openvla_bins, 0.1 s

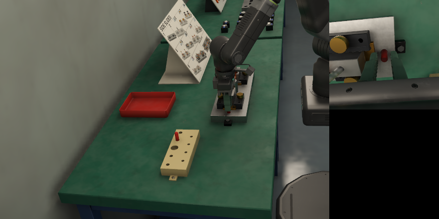R 230 -14 1478, 15 85 51, -26 53 -81, 23. Base. Camera 830, -15 -85 -51

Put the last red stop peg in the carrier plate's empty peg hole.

126 122 124 128 128 128 52 128 128 128
